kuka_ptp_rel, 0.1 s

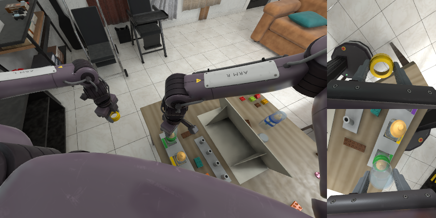R joints 102 4 -111 108 -67 5 125, 347 37 183, 0 0 -100, -92 38 0, 53. L joints 99 79 -118 118 -73 -7 37, 365 352 152, 0 0 -100, 100 -1 0, 54. Torso joints 780. Base. Head 14 57. Camera 122 20 717, 52 13 -84, 25 -97 0

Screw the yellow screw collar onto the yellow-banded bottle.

R: PTP_REL {A1 -1.24, A2 -0.45, A3 -0.99, A4 -0.85, A5 0.71, A6 -1.15, A7 -0.48}
R: GRIP(51.5)
L: PTP_REL {A1 -0.01, A2 0.03, A3 -0.01, A4 -0.01, A5 0.02, A6 0.00, A7 -0.05}
L: GRIP(48.5)
